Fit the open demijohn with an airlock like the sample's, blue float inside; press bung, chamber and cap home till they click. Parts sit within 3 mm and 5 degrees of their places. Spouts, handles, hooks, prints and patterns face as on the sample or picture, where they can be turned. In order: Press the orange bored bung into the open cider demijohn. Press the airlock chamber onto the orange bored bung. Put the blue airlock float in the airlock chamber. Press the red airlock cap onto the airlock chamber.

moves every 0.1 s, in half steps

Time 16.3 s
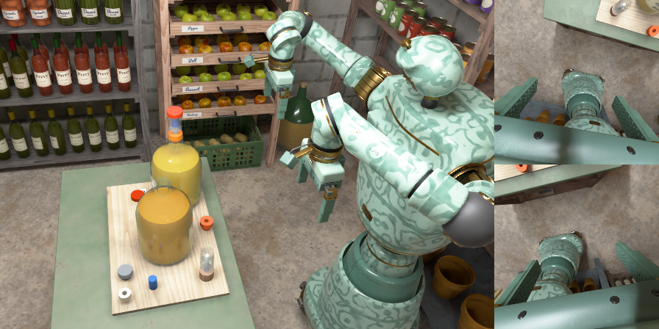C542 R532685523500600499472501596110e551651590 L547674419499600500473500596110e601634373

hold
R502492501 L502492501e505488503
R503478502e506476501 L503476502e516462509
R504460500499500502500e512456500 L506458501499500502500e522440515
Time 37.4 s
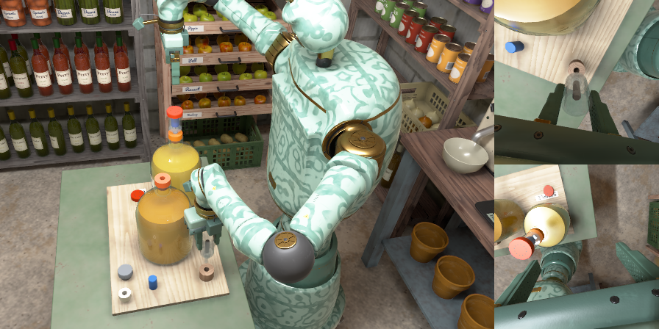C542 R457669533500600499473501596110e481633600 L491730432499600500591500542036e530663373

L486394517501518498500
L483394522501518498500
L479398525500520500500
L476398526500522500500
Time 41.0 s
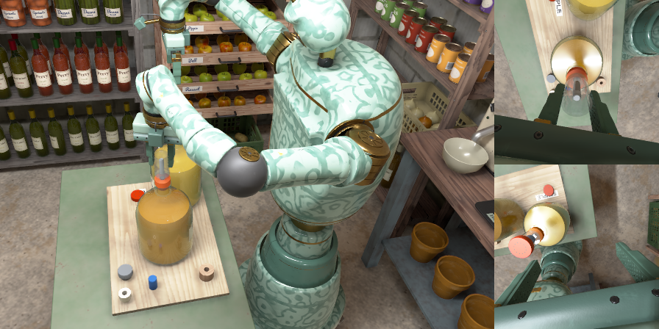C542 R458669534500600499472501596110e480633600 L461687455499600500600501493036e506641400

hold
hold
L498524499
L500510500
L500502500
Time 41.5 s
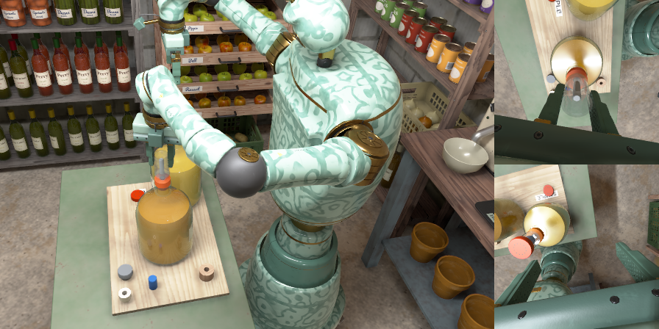C542 R458669533500600499473501596110e480633600 L461687455499600500600501493035e506641400

L500496500
hold
hold
L500496500498500499521
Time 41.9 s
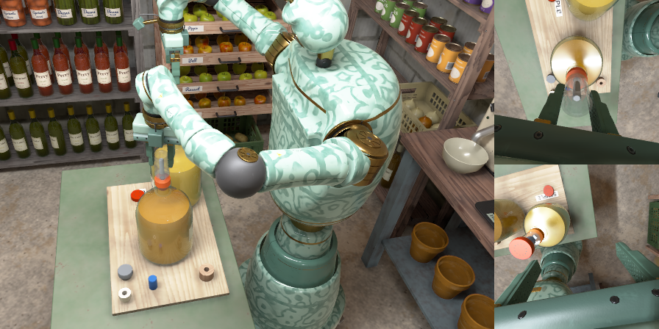C542 R458669533500600499473501596110e481633600 L461687455499600500600501493040e506640400

hold
hold
hold
L502496501
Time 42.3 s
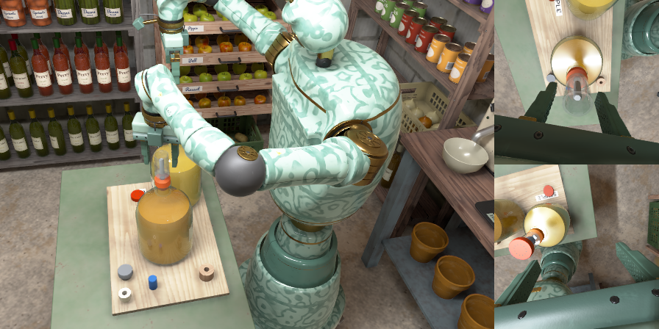C542 R457669533500600499473501596110e481633600 L461687455500600500600500493056e506640400

L502480501
L501460498
L499438490
L498430476
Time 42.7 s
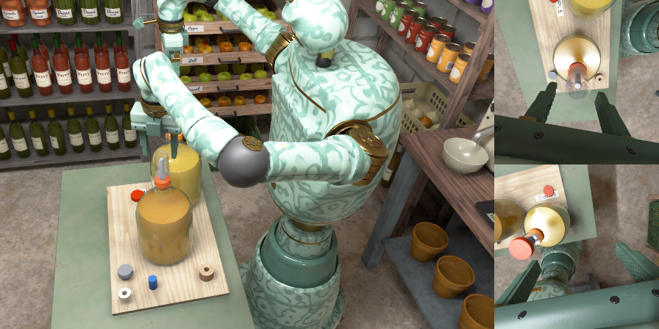C542 R457669533500600499473501596110e481633600 L460677454500600500600500493056e507635401

L495452444
L493490415501500498487
L494536409
L497570420
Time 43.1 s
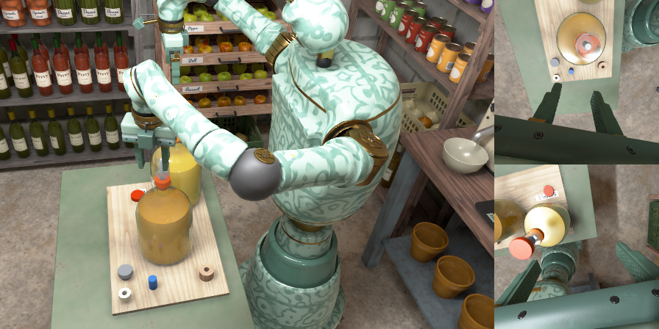C542 R457669533500600499473501596110e481633600 L459678438501600500600500493043e512635393

L501590438
L502596448
L504602456e513576468
L503604463e515580474
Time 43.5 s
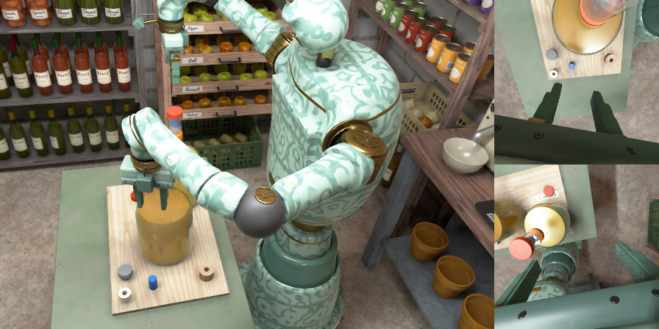C542 R457669533500600499473501596110e481633600 L459699427501600500600499493043e516650385

L502608469
L501608473
L500608479
L499608481
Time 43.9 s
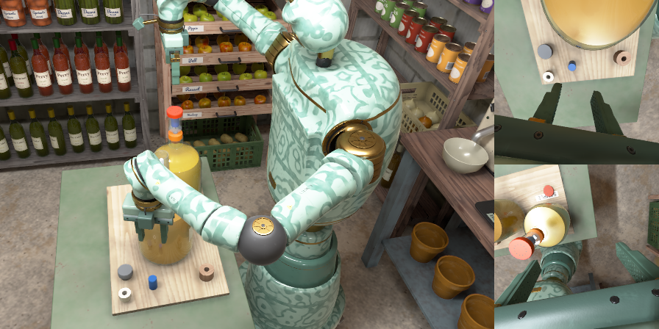C542 R457669533500600499473501596110e481633600 L459721422501600500600499493043e518665382

L497608485
L497608489
L494600494
L495584497
